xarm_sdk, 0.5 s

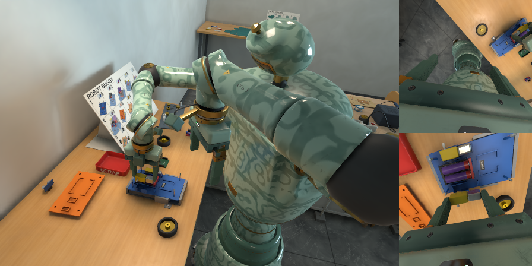R 430 -130 114, 1 0 -100, -83 56 0, 64. L 332 101 350, 0 0 -100, 0 -100 0, 110. Base. Camera 530 480 728, -35 -74 -57, -92 37 9
right.set_servo_cartesian([430.4, -130.0, 113.9, -179.8, 0.3, -124.0])
right.set_gripper_position(492)
left.set_servo_cartesian([332.0, 101.1, 350.4, -179.9, 0.0, 0.0])
left.set_gripper_position(850)
base.move(0.0, 0.0, 0.0)

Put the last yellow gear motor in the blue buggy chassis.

right.set_servo_cartesian([430.2, -128.8, 95.8, -179.8, 0.1, -124.0])
right.set_gripper_position(415)
left.set_servo_cartesian([333.3, 102.4, 349.9, -180.0, 0.0, 0.0])
base.move(0.3, 0.3, 0.0)
